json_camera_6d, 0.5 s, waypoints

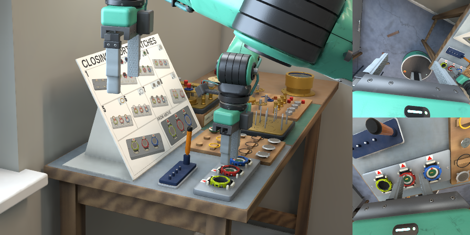R 124 90 1366, -4 95 30, 49 -25 84, 38. L -87 -68 981, -4 95 30, 19 -29 94, 110. Base. Camera 545, 4 -95 -30
{"right": {"position": [0.124, 0.090, 1.366], "rotation": [-0.873, -0.183, 0.452, 0.485, -0.246, 0.839], "gripper": 0.038}, "left": {"position": [-0.087, -0.068, 0.981], "rotation": [-0.981, -0.093, 0.168, 0.188, -0.290, 0.938], "gripper": 0.110}, "base": [0.000, 0.000, 0.000]}

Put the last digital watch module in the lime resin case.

{"right": {"position": [0.114, 0.025, 1.550], "rotation": [-0.846, -0.197, 0.494, 0.530, -0.233, 0.815], "gripper": 0.038}, "left": {"position": [-0.087, -0.068, 0.982], "rotation": [-0.981, -0.095, 0.167, 0.188, -0.289, 0.939], "gripper": 0.110}, "base": [0.000, 0.000, 0.000]}
